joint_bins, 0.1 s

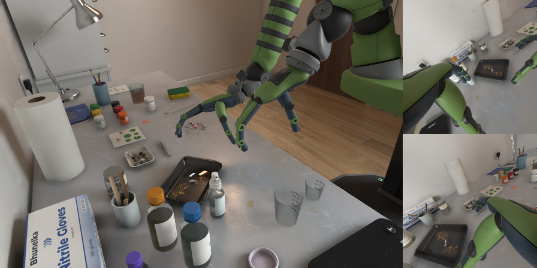R joints -22 54 -31 109 8 -35 64, 768 -193 71, 58 47 -67, 63 -78 -1, 118, tips 15 -44 131, 24 126 134, 7 127 134. L joints -21 44 2 95 -72 28 73, 700 1 154, -1 0 -100, -100 9 1, 118, tips 15 27 141, 23 -111 144, 6 -111 144. Torso joints 423. Camera 1056 405 464, -37 -79 -49, -88 46 -8

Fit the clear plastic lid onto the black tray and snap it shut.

128 118 127 133 125 131 126 255 128 128 128 128 128 128 128 128 128 128 128 128 128 128 128 128 255 128 128 128 128 128 128 128 128 128 128
